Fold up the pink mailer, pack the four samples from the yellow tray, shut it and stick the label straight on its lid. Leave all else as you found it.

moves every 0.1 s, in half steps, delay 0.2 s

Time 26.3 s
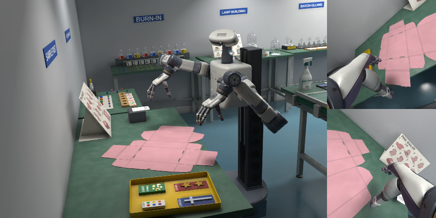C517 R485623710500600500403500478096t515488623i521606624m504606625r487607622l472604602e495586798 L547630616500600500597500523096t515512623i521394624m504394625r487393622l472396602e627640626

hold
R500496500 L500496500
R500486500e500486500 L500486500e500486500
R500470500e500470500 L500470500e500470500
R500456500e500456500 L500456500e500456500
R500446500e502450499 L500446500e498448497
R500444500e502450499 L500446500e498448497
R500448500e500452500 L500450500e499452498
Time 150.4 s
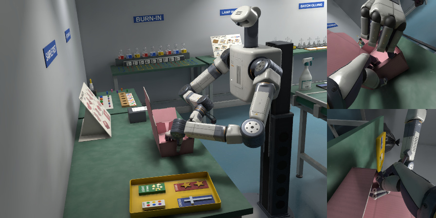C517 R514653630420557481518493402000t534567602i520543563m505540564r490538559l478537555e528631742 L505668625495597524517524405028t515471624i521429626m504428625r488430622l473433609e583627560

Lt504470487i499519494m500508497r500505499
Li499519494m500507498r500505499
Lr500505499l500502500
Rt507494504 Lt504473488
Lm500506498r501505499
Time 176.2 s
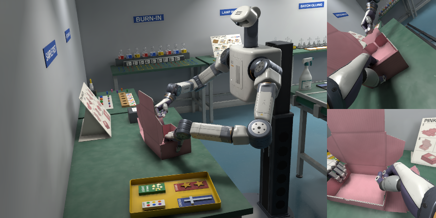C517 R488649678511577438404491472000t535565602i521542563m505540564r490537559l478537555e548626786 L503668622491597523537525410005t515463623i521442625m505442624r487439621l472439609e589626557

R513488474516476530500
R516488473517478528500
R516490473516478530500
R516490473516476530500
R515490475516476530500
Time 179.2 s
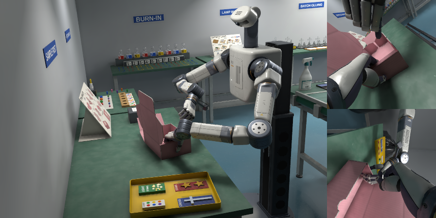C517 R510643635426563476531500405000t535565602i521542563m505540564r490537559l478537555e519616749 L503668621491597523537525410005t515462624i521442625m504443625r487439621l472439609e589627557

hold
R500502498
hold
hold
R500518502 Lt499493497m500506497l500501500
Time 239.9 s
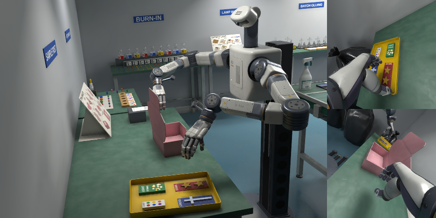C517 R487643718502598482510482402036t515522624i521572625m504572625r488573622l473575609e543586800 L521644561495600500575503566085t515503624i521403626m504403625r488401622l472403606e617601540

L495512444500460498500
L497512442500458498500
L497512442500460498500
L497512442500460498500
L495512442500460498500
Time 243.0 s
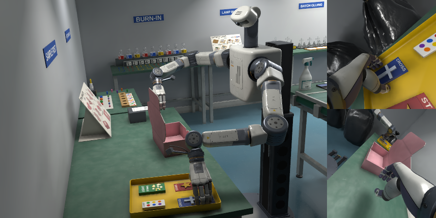C517 R487643718501598482510482402036t515522624i521572625m504572625r488573622l473575609e543586800 L520673521500600500490500599065t515493625i521414625m504413625r488412622l473414610e601620549

Li500505500m500505500l499497498
Lt500496500i500505500m500505500r500505500l499495498
Lt500496500i500505500m500505500r500505500l499492498
Lt500496500i500505500m500505500r500505500
Lt500501500i500505500m500499500r500505500
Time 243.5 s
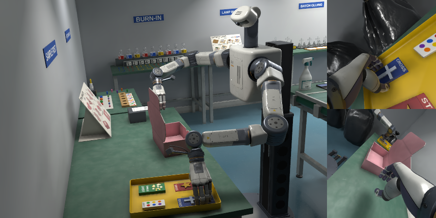C517 R487643718501598482510482402036t515522624i521572625m504572625r488573622l473575609e543586800 L520673521500600500490500599056t515490625i521418625m504420625r488419622l473416611e601620549

Li500505500r499500500
Li500505500
Li500501500
Lt500495500i500502500m500502500r500501500
Lt500489499i500505499m500503500r501502499
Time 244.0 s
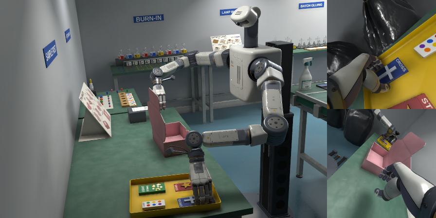C517 R487643718501598482510482402036t515522624i521572625m504572625r488573622l473575609e543586800 L520673520500600500490500599056t515491625i521421625m504419625r487422622l472410609e601620549

Lt501485498i500508499m500504499
Lr500503499
Lt500486498i499510499m500505499r500502500
Lt500486499
hold
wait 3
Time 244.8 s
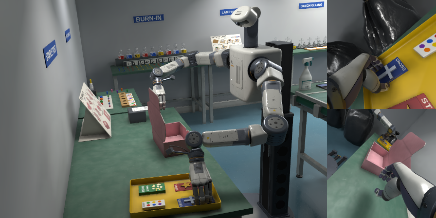C517 R487643718501598482510482402036t515522624i521572625m504572625r488573622l473575609e543586800 L520673521500600500490500599052t516488624i521421625m503421625r487422622l472410609e601620549

L502492500
L502474500
L499436504
L499404516500504500500
L500404549500516500500
L505428585500526500500
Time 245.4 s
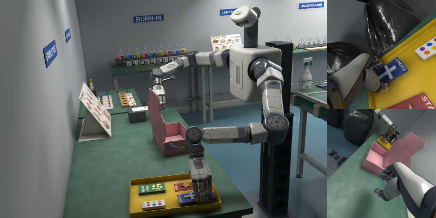C517 R487643718502598482510482402036t515522624i521572625m504572625r488573622l473575609e543586800 L520666521500600501490500599052t515488624i521422625m503422625r487422622l472410609e601618548

L506458611500534500500e518488491
L506474622500536500500
L504486623502538500500
L503486625502540498500t499485498i500509499m501504500r500502500
L505486626502540498500
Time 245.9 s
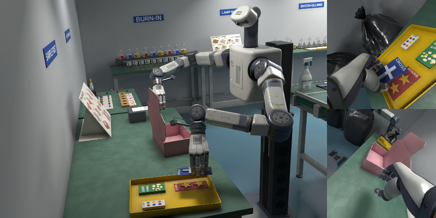C517 R487642718502598482510482402036t515522624i521572625m504572625r488573622l473575609e543586800 L521652543500600500513500599052t515488624i521422625m503422625r487422622l472410609e604614546

L506486624500538500500
L506486624500538500500e473520515
L504486623502538500500e464522519
L502488623502538500500e456526526
L498490624502538500500e448530534
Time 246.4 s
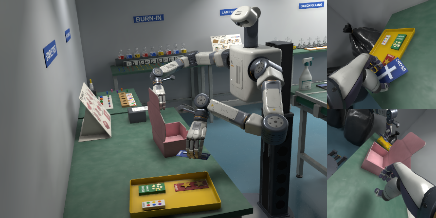C517 R487643718502598482510482402036t515522624i521572625m504572625r488573622l473575609e543586800 L522649573500600500545500589052t515488624i521422625m504422625r487422622l472410609e601618549

L492492623500538498500
L485492624500536500500
L477496624502536500500e422520552
L470498620502534500500e420512553
L464502617500534500500e421510558
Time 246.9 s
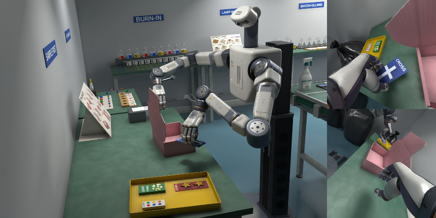C517 R487643718501598482510482402036t515522624i521572625m504572625r488573622l473575609e543586800 L521646603500600500570500572052t515488624i521422625m504422625r487422622l472410609e587626557

L460504616500534500500
L458504618502534500500
L458504618502534500500
L458510616500534500500e441504572
L460520610500532500500e450502565
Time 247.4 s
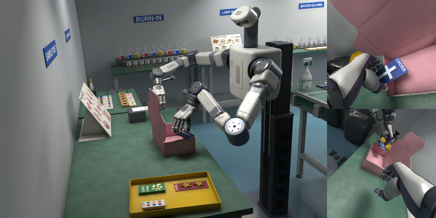C517 R487643718502598482510482402036t515522624i521572625m504572625r488573622l473575609e543586800 L511647632500600500587500549052t515488624i521422625m504422625r487422622l472410609e569629572

L463548594502526500500e471508553
L467578571502520500500t501485498i500509499
L476606536
L484612511
L494590499
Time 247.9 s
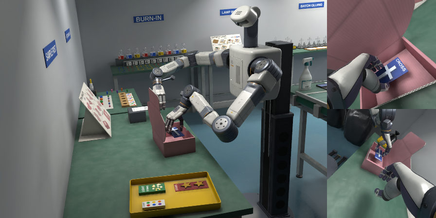C517 R487643718501598482510482402036t515522624i521572625m504572625r488573622l473575609e543586800 L502658654501600500596499528052t515488624i521422625m504422625r487422622l472410609e559631587

L499556496502500502500
L500524498
L500508498
hold
hold
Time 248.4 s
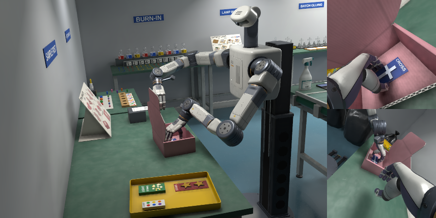C517 R487643718501598482510482402036t515522624i521572625m504572625r488573622l473575609e543586800 L501673655500600500596500527052t515488624i521422625m504422625r487422622l472410609e564637588

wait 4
Lt501493500i500504500m500502500r500501500
Lt499500500i500501500m500501500r500501500
Lt500502500i500498500m500498500r500498500l500498499
Lt500504500i500496500m500496500r500495500l500496498
Lt500509500i500489500m500488500r500487500l500492497
Lt500507500m500490500r500489500l499493498
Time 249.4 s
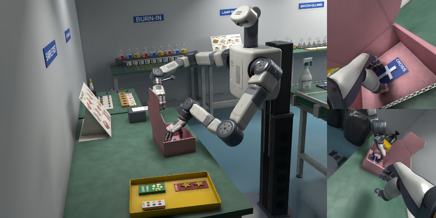C517 R487643718502598482510482402036t515522624i521572625m504572625r488573622l473575609e543586800 L501673655500600501596500527054t515490624i521421625m504421625r487422622l472410609e565637588

Lt500503500m500494500l499498499
Lr500499500l500504501
hold
Ll501503502
L500494500
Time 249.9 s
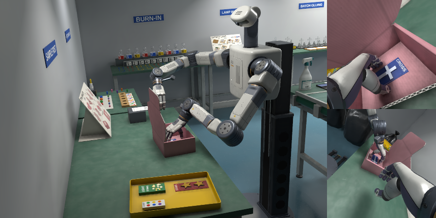C517 R487643718501598482510482402036t515522624i521572625m504572625r488573622l473575609e543586800 L501673655500600501596500527072t515497624i521410625m504410625r487410622l472407608e565637588

L500482500e489490496
L500458500l500499500
L500432498
L502432500
L506462501
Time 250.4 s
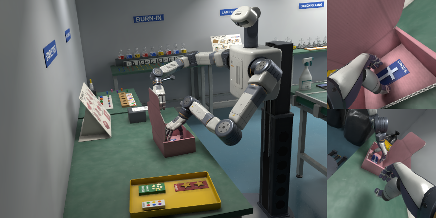C517 R487643718502598482510482402036t515522624i521572625m504572625r488573622l473575609e543586800 L501668655500600501596500527072t515497624i521410625m504410625r487410622l473408608e563635588

L511474496
L515446485500496498500
L522420462500488500500e490474478
L532428431500480500500
L537456406498474500500
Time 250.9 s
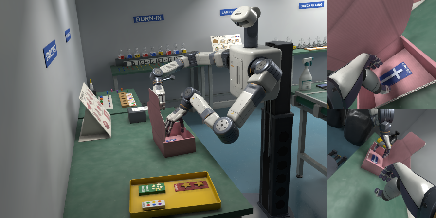C517 R487643718502598482510482402036t515522624i521572625m504572625r488573622l473575609e543586800 L503655653500600501596500529072t515497624i521410625m504410625r487410622l473408608e560632587

L540478394498470498500
L539490389500468498500
L539498389500468498500e561492431
L539498387498468500500e565484429
L537498389498468500500e567482432
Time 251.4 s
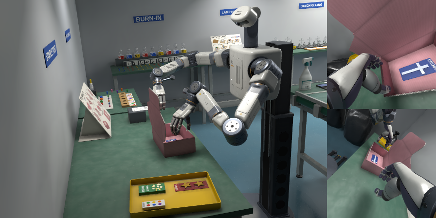C517 R487643718502598482510482402036t515522624i521572625m504572625r488573622l473575609e543586800 L512646630500600501587499550072t515497624i521410625m504410625r487410622l473408608e567629575

L535500389500466500500e571482439
L528502389500464500500e568480444
L520502390498462498500e560478453
L511504394498460498500e548478463
L501508402500460500500
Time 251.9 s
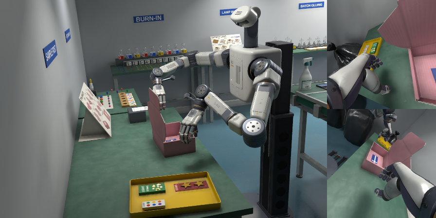C517 R487643718501598482510482402036t515522624i521572625m504572625r488573622l473575609e543586800 L520646603500600501569500572072t515497624i521410625m504410625r487410622l473408608e584625559

L496510407500460500500
L493510413498460500500
L491510414498460500500
L486510418498460500500e504486491
L486512416500460500500e502482488
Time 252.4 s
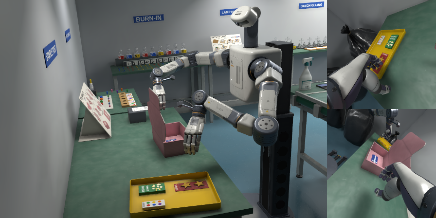C517 R487643718501598482510482402036t515522624i521572625m504572625r488573622l473575609e543586800 L521648580500600501541499591072t515497624i521410625m504410625r487410622l473408608e593621552

L486510418500460500500e498482491
L488510418500460500500e495488495
L488510418498458500500e491488496
L488512416498460500500
L489508433500468500500
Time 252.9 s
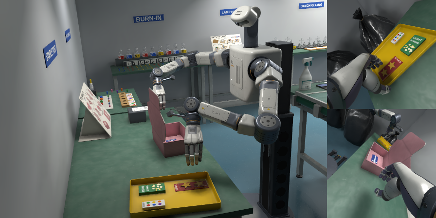C517 R487642718501598482510482402036t515522624i521572625m504572625r488573622l473575609e543586800 L517651560500600501509499600072t515497624i521410625m504410625r487410622l473408608e594618550

L493504462500482500500
hold
hold
hold
hold
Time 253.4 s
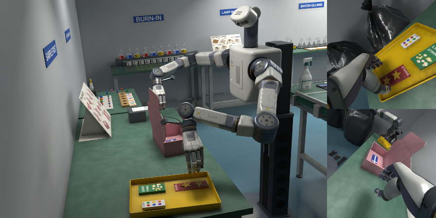C517 R487643718501598482510482402036t515522624i521572625m504572625r488573622l473575609e543586800 L516652549500600501490499600072t515497624i521410625m504410625r487410622l473408608e592617550

hold
L500502502
hold
hold
hold
L498542498r500502500l500502501
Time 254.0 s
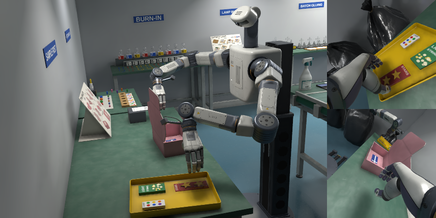C517 R487643718501598482510482402036t515522624i521572625m504572625r488573622l473575609e543586800 L516652549500600501490500600072t515497624i521410625m504410625r487410622l473408608e592617550

L497582495t500495500i499503500m500501500
L499600496t500497500m500502500
L499584496t500495500i500503500e510522510
L500560500t499500500i501500500m500500499e507514507
L502540500t500501500m500501500e503508505
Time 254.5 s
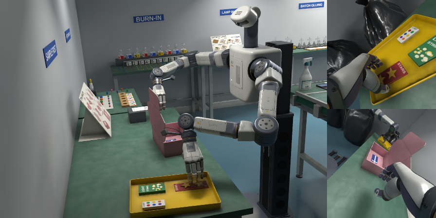C517 R487643718502598482510482402036t515522624i521572625m504572625r488573622l473575609e543586800 L515666548501600501490499600067t515494624i521413625m504411626r487412622l473410609e593621552

L502522502
Li499500500
hold
hold
Lt500495500i500505500m500505500r500504500l500504500
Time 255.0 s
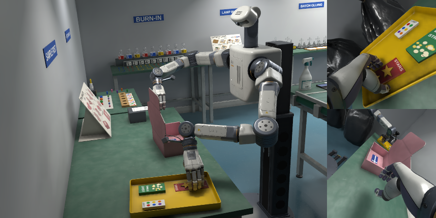C517 R487643718501598482510482402036t515522624i521572625m504572625r488573622l473575609e543586800 L516673549500600500490500600067t515494624i521412625m504412625r487412622l473410609e594623553

hold
Li500505500r500504500l500504500
Lt500496500i500505500m500505500r500505500l500505500
Lt500496500i500505500m500505500r500505500l500505500
Lt500496500i500505500m500505500r500505500l500505500
Lt500501500i500505500m500500501r500505500l500505500
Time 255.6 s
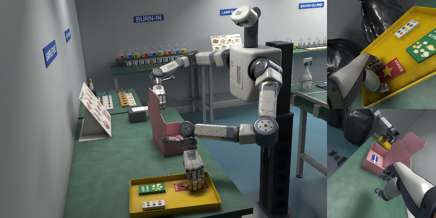C517 R487643718501598482510482402036t515522624i521572625m504572625r488573622l473575609e543586800 L516673548500600500490500600057t515489624i521417625m504417625r487417622l473416609e594623553

Lm500499500r500500499l500505500
Li500505500l500505500
Lt500494500i500501500m500501500r500501500l500499500
Lt500488499i500504500m500503500r500501500l500498500
Lt501483498i500507499m500505499r500502500
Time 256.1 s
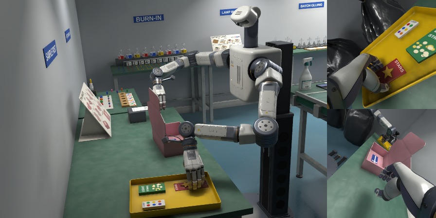C517 R487643718501598482510482402036t515522624i521572625m504572625r488573622l473575609e543586800 L515673548500600500490500600055t515489625i521420625m504419625r487420621l473425609e594623553

Lt500485498
Lt500485498i500509499m500506499l500501500
Lr500503500
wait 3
L500492500
L500474500
L500436502500502500500
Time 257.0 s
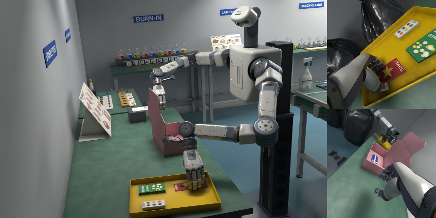C517 R487643718501598482510482402036t515522624i521572625m504572625r488573622l473575609e543586800 L516673549500600500490500600051t516487624i521420625m504420625r487421622l472424609e594623553

L502406513500506500500
L504404540500520500500
L511426566500532500500
L514454584500540500500
L513472586500540500500e503492495
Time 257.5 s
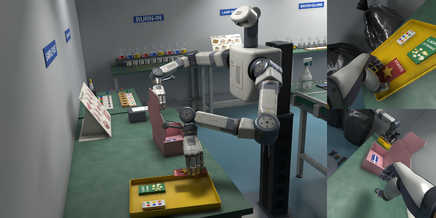C517 R487643718502598482510482402036t515522624i521572625m504572625r488573622l473575609e543586800 L516657553500600500499500600051t516487624i521420625m504420625r487421622l472424609e593619551

L513482588502542500500
L513484588502542500500
L515484589502542498500
L513484588500542498500
L511484590500542500500
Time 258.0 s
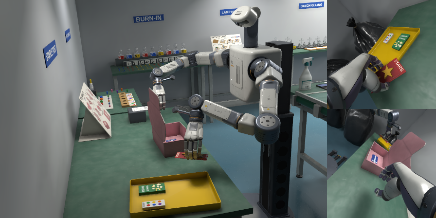C517 R487643718502598482510482402036t515522624i521572625m504572625r488573622l473575609e543586800 L519650574500600500532500595051t516487624i521420625m504420625r487421622l472424609e594618550

L505486595500542500500
L500488600502542500500e463514523
L493492605502542500500e451516531
L484494611502540500500e441520541
L475498615500538500500e430522553
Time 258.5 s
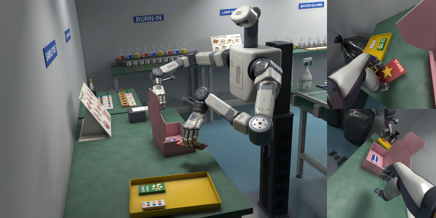C517 R487643718502598482510482402036t515522624i521572625m504572625r488573622l473575609e543586800 L521647597500600500563500578051t516487624i521420625m504420625r487421622l472424609e589621554

L466500618500536500500
L462502617500534500500
L461502615502532500500
L460504616502532500500e433508570
L461506615500532500500t499485498r501503499e437502569
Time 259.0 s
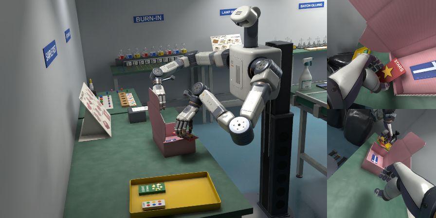C517 R487643718502598482510482402036t515522624i521572625m504572625r488573622l473575609e543586800 L514647625500600500584500555051t516487624i521420625m504420625r487421622l472424609e572626567

L460514610500532500500e445502569
L460536600502530500500e463510560
L463562582502524500500e482518547
L472592547502514502500e507526526
L482606519e523532509
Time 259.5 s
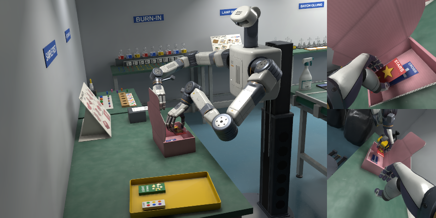C517 R487643718502598482510482402036t515522624i521572625m504572625r488573622l473575609e543586800 L504651651501600500595499531051t516487624i521421625m504421625r488421621l472424609e558627583

L492588498
L497554495
L499524496500500500500
hold
hold
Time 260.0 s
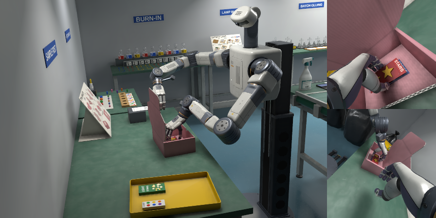C517 R487642718501598482510482402036t515522624i521572625m504572625r488573622l473575609e543586800 L501670655500600500596500527051t515487624i521421625m504421625r488421621l472424609e561633587

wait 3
Lt499492500i500504500m500502500r500501500
Lt501500500i500501500m500501500r500501500
Lt500502500i500498500m500498500r500498500l500498500
Lt500504500i500496500m500496500r500495500l500495500
Lt499509500i500489500m500489500r500489500l500487500
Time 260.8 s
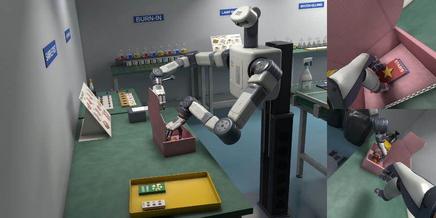C517 R487643718501598482510482402036t515522624i521572625m504572625r488573622l473575609e543586800 L501670655500600500596500527054t516489625i521420625m504420625r488421621l472424609e561633587

Lt499510500i500489500m500489500r500489500l500484498
Lt500507500r500492500
Lt500502500
hold
hold
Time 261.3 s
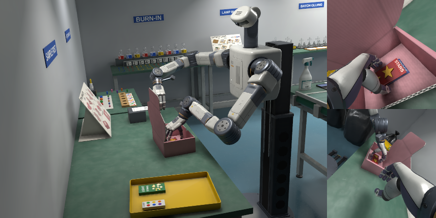C517 R487643718502598482510482402036t515522624i521572625m504572625r488573622l473575609e543586800 L501670655500600500596500527076t515499625i521408625m504408625r488407621l472406607e561633587

L500494500
L500482500
L500458502
L500432502
L502432500
L508464502
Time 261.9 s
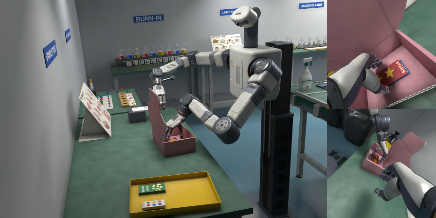C517 R487643718502598482510482402036t515522624i521572625m504572625r488573622l473575609e543586800 L501665655500600500596500527076t515499625i521408625m504408625r488407621l472406607e561633587

L514476493500496500500
L521452476500492500500e497482483
L527432446500484500500e503476466
L535442417500478500500e518480449
L539470398500472498500e539492438
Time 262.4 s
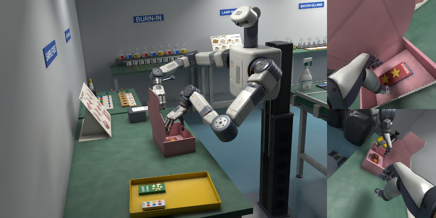C517 R487643718502598482510482402036t515522624i521572625m504572625r488573622l473575609e543586800 L504653652500600501595500530076t515499625i521408625m504408625r488407621l472406607e558630586

L540488392500470498500e552494433
L539496389500468498500e560494433
L539498389498468500500e564492433
L537498389498468500500e566486434
L533498388498468500500
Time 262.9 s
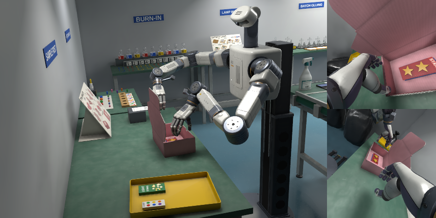C517 R487643718501598482510482402036t515522624i521572625m504572625r488573622l473575609e543586800 L513647628500600501585499552076t515499625i521408625m504408625r488407621l472406607e568626571

L523500386500466498500
L506500387500464498500
L484504389500460500500
L462506394498460500500
L445508399498460500500e496484491
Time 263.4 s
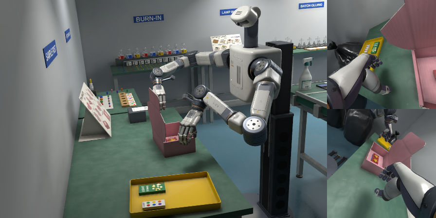C517 R487642718501598482510482402036t515522624i521572625m504572625r488573622l473575609e543586800 L518646600500600501567499574076t515499625i521408625m504408625r488407621l472406607e584622557

L431508407498460500500e477486502
L422510409498460500500
L421510415500462500500
L421512415500462500500
L421512415500462502500
